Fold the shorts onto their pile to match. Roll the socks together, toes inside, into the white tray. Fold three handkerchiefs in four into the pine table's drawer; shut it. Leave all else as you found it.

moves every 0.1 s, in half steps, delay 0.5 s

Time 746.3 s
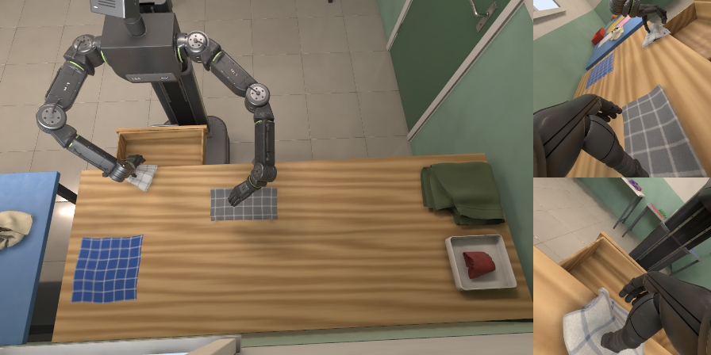C568 R356849404500600495503505600057t513504604i518574605m503574605r489575602l477576591e308763416 L477832366500600500593500538081t512510603i518411604m503410605r489409602l477415587e493774445

R499482498497542499500
R499484498499538498500t500501500r500499500
R499484498499536498500
R499486498500534500500i500499500m500499500
R499486498498534501500
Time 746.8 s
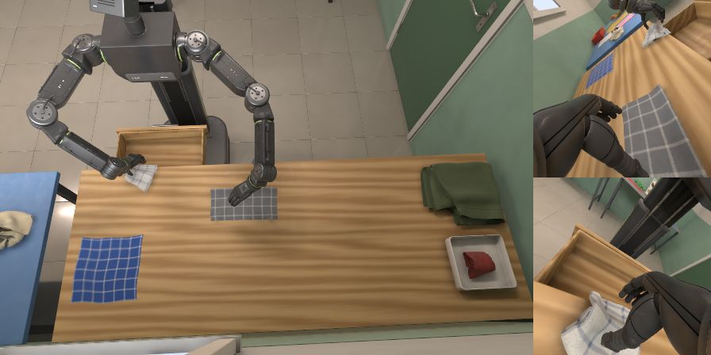C568 R356846404497600494535507593056t513505604i518573605m503573605r489574602l477575592e301760418 L477832366500600500593500538081t512510603i518411604m503410605r489409602l477415587e493773444

R500486500498532501500t500501500
R499488498497532499500
R499488498499532498500r500499500l500499500
R499490498499536498500
R499490498501540497500
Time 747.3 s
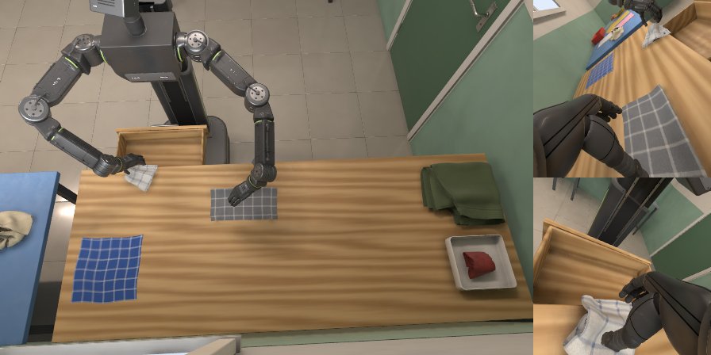C568 R356843403495600494557508582055t513506604i518573605m503573605r489573602l477575591e296758421 L477832366500600500593500538081t512510603i518411604m503410605r489409602l477415587e493773444

R500492500501542497500e469508519
R497492499501544497500i500499500m500499500e470508521
R500492500501544497500e476502517
R499492498500542496500e481494514
R499492498500542496500
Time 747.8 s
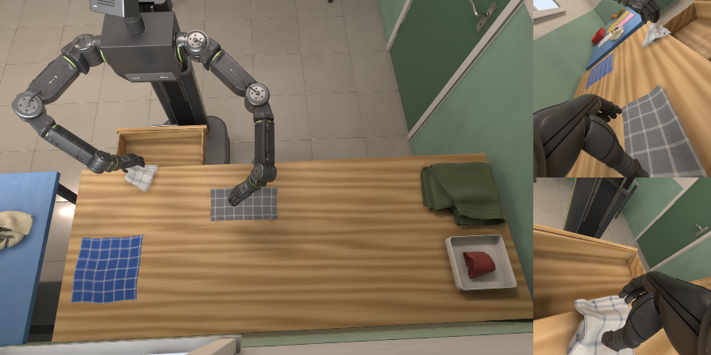C568 R356841403494600494575509565053t513506604i518573605m503572605r489573602l477574592e292757423 L477832366500600500593500538081t512510603i518411604m503410605r489409602l477415587e493773444

R500492500500540496500t500501500r500499500
R500492500501538497500e482498513
R501492497501538497500i500499500m500499500l500499500e482504516 Le497502495
R501492497499536498500e478510518
R499494498498536497500
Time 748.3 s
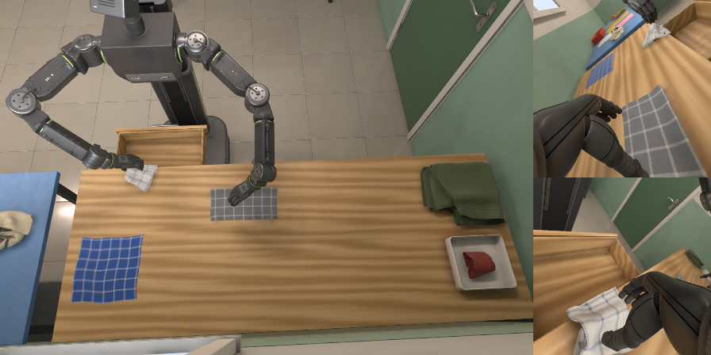C568 R356839402494600496592507539053t513506604i518572605m503572605r489572602l477574591e286756427 L477832366500600500593500538081t512510603i518411604m503410605r489409602l477415587e493774445

R500492500498536497500
R500492500501536497500t500501500e489498509
R503494501501534497500e487504510 Le494498494
R502494499501534497500e486512511
R500496500500536496500
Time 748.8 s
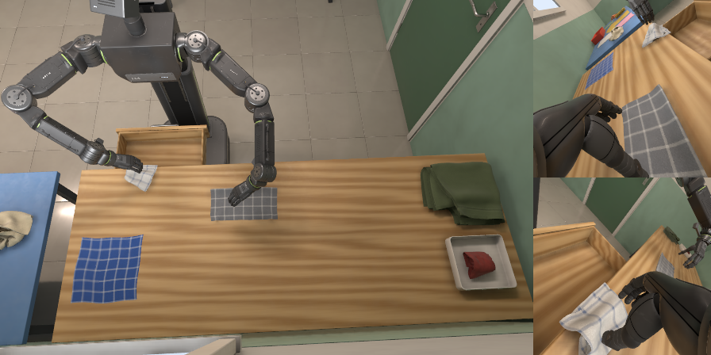C568 R356838401495600498599505511051t513507604i518571605m503571605r489572603l477573592e282756430 L477832366500600500593500538081t512510603i518411604m503410605r489409602l477415587e493774444

R500494500500536496500i500499500r500499500e487510513
R501496502501536497500
R501496502501536497500
R503496501499538498500
R501498502499540498500t500501500m500499500l500499500
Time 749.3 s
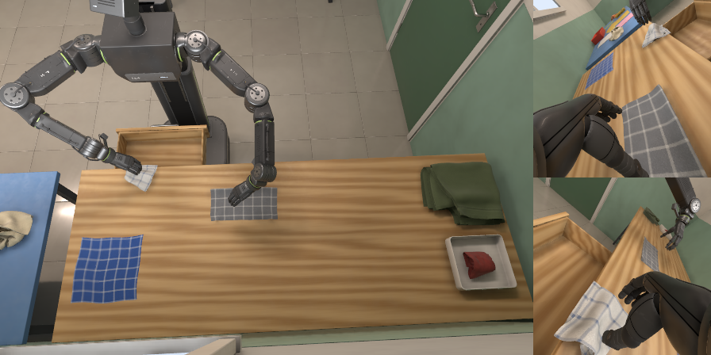C568 R357837401497600499599503485050t513508604i518571605m503571605r489572603l477573592e278756433 L477832366500600500593500538081t512510603i518411604m503410605r489409602l477415587e493773444

R501498502501540497500
R500498500500540496500
R501498502498540497500
R501500502499540498500
R501500502499540498500
